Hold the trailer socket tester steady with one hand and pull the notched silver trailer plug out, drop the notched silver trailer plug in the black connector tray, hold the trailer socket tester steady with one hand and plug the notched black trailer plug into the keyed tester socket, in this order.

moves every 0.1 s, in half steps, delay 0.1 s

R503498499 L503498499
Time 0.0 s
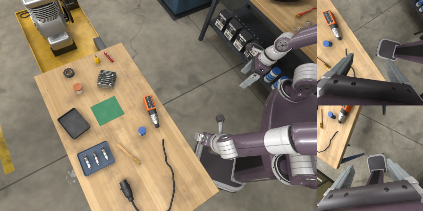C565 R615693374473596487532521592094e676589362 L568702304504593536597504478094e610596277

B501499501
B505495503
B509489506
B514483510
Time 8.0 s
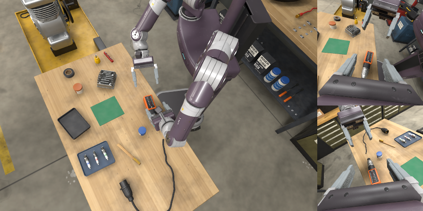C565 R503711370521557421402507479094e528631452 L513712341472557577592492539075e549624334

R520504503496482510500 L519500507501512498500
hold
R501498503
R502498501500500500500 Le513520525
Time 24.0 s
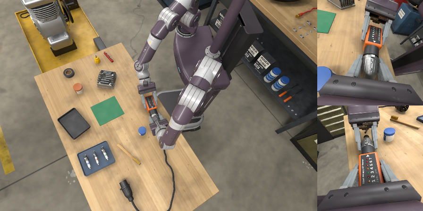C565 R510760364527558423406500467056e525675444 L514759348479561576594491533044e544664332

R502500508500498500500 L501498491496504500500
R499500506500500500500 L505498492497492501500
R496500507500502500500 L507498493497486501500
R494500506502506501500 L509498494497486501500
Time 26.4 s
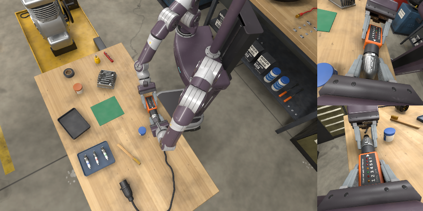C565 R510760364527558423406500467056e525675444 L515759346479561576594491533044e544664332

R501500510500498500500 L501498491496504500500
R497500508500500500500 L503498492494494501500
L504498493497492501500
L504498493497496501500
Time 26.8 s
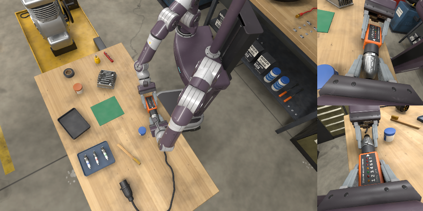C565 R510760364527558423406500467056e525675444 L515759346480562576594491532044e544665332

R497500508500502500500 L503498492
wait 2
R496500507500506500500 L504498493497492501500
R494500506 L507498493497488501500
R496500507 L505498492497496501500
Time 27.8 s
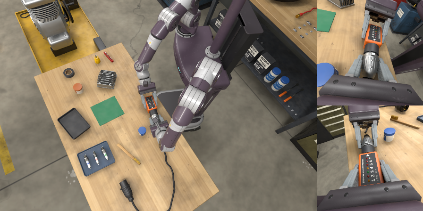C565 R510760364527558423406500467056e525675444 L515759346480561577594491531044e544665331

R497500508499500502500 L504498493496492500500
R496500507500504500500 L506498494497484501500
R494500506500506500500 L508498495497484501500
R496500507500504500500 L506498494497496501500
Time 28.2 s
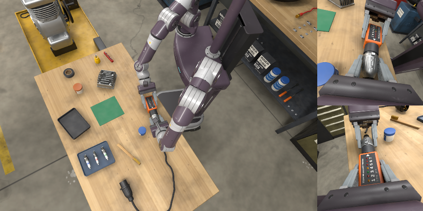C565 R510760364527558423406500467056e525675444 L515759345478562576594491534044e545664331

R497500508500500500500 L501498494497510501500
R502500508499498502500 L498498492497516501500
R502500508499496502500 L498498492497516501500
L501498494497504501500
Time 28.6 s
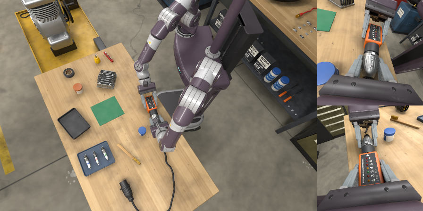C565 R510760364527558423405500467056e525675444 L515759345480561576594491532044e544665331

R500500507500500500500 L503498495497492501500
R499500506
hold
L500498496497498501500
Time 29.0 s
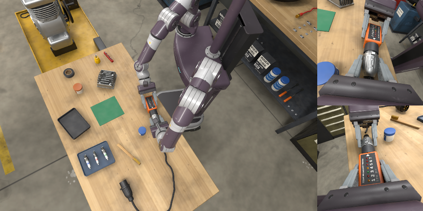C565 R510760364527558423406500467056e525675444 L515759345480562576594491532044e544665331

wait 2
R496500507500504500500 L505498496497492501500
R494500506500506500500 L508498495497486501500
R496500507500504500500 L506498494498496499500
R499500506500502500500 L501498494498510499500
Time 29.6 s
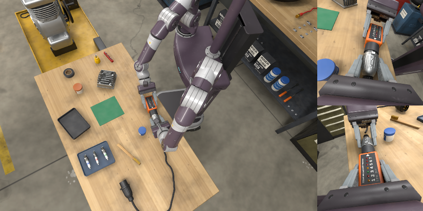C565 R510760364527558423406500467056e525675444 L515759345475562575592492538044e546664331

R500500507499498502500 L498498492498516499500
R502500508499496502500 L495498492497514501500
R502500508500498500500 L500498493497504501500
R499500506500500500500 L503498495497490501500
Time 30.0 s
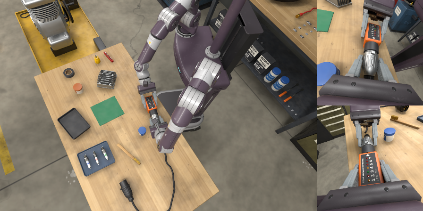C565 R510760364527558423406500467056e525675444 L515759344483562577595491528043e543665331

R497500505500504500500 L508498495497484501500
R495500504500506500500 L509498496497484501500
R497500505500504500500 L505498496498498499500
R499500506500500500500 L501498494498510499500
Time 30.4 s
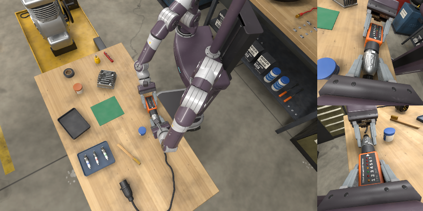C565 R510760364527558423405500467056e525675444 L515759344475562574592492538043e546664331

R502500508500498500500 L499498494498516499500
R503500507499494502500 L497498493497514501500
R503500507500496500500 L499498494497504501500
R500500507500500500500 L502498497497492501500
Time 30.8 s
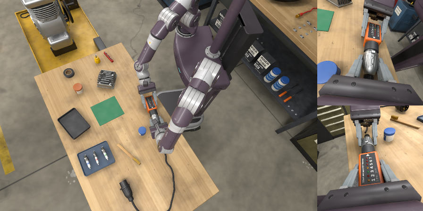C565 R510760364527558423406500467056e525675444 L515759344483562577595491528043e544665331

L504498498499490502500
hold
hold
L501498498497500501514
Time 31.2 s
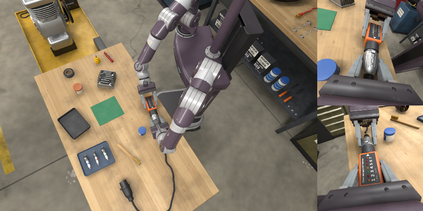C565 R510760364527558423406500467056e525675444 L515759344479562576594491533043e545665331

hold
R500500504 L502498501
L500498504500500500500
L499498509
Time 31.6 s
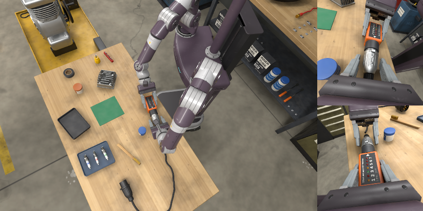C565 R510760365527558423406500467056e525675444 L516759343479562576594491533057e545665331

L499498513
L498498518
L497498520
L496500518
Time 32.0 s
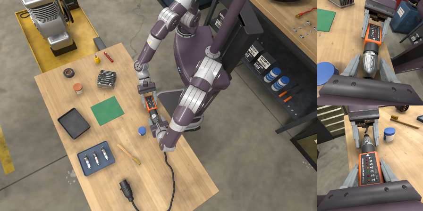C565 R510760365527558423406500467056e525675444 L515759346479562576594491533057e544664332

L498498515
L499498509
hold
L501498503
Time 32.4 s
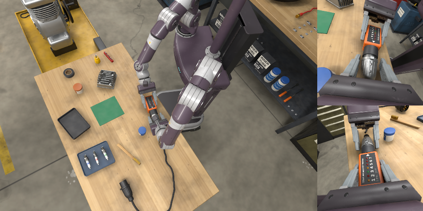C565 R510760365527558423406500467056e525675444 L514759348479562576594491533057e544663333

L501498503500500500460
L501498503500500500460
L502498504500500500460
L502498504500500500490
L502498504500500500490
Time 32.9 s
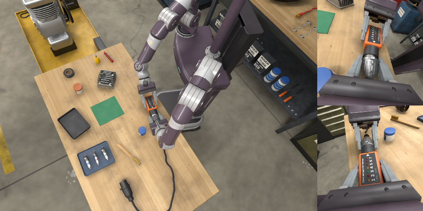C565 R510760365527558423406500467056e525675444 L514759348479562576594491533044e544663333

L502498504500500500490
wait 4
L502498501
L504498498
L505498496
L505498492
L507498488
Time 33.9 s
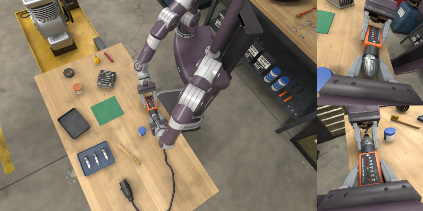C565 R510760365528558423406500466056e525675444 L514759348479562576594491533044e544663333

L508498486
hold
L506498487
hold
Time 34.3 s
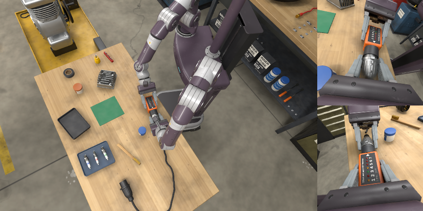C565 R510760364528558423406500466056e525675444 L514759348478561576594491534044e544664332

hold
R496500507500506500500 L508498491496496500500
R494500506500508500500 L511498490496490500500
R496500507500504500500 L508498491497498501500
R497500508499502502500 L505498489497510501500
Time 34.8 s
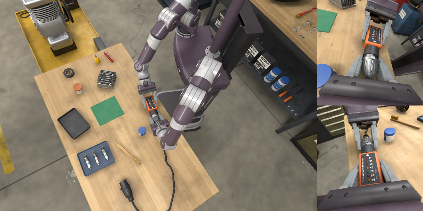C565 R510760364527558423406500467056e525675444 L515759347476561575593491537044e545663332

R499500509499500502500 L500498488497516501500
R501500510500496500500 L500498488496514500500
R499500509500498500500 L503498492496504500500
R497500508499502502500 L504498493497494501500
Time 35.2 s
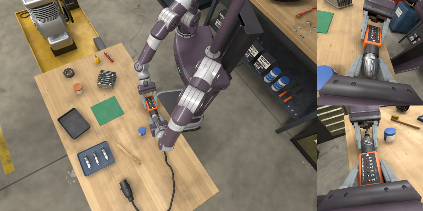C565 R510760364528558423406500466056e525675444 L515759347482561577595491530044e543665332

R494498506499506502500 L508498495497486501500
R492500505500508500500 L509498494497486501500
R494500506500504500500 L506498494498498499500
R496500507500502500500 L503498492498510499500
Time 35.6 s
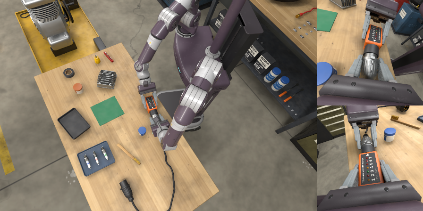C565 R510760364527558423406500467056e525675444 L515759346476562575593492537044e546664332

R500498507499498502500 L500498493497516501500
R502500508499496502500 L499498494497514501500
R500500507500498500500 L500498500498502499500
R497500505500502500500 L502498501498490499500
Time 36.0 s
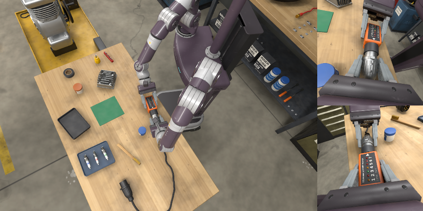C565 R510760364528558423406500466056e525675444 L515759345483562577595491528044e543665332

R495498504499506502500 L505498503499484502500
R494500501499508502500 L507498504500486500500
R496500502500502500500 L505498503500498500500
R501500503500500500500 L501498503501510498500
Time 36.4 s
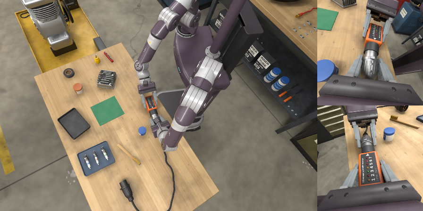C565 R510760365526558423405500468056e525675444 L515759345475562574592492538044e546663332

R502500504499498502500 L497498501501518498500
R502500504499496502500 L497498498500516500500
R502500504500498500500 L502498501499502502500
R499500502500502500500 L503498502499490502500
